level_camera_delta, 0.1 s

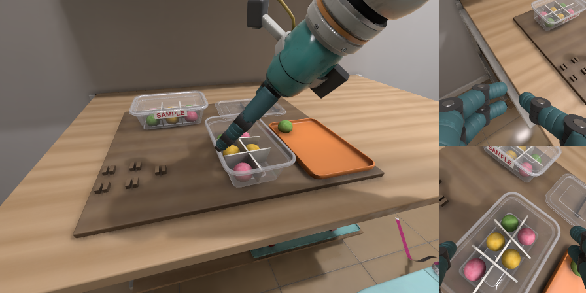R 46 133 268, -38 80 46, 57 -19 80, 126, tips 0 -72 145, 12 70 146, -12 70 147. L -373 61 154, 22 75 62, 94 1 -35, 12, tips 0 15 146, 12 -14 147, -12 -14 147. Base. Head -14 36. Camera 231, 0 59 81, 100 0 0

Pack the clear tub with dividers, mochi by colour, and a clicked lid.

R506500503500518499499t500501500i500500500m500500500 L500500500500500500499t500499500i500501500m500501500 B500500500 E500499
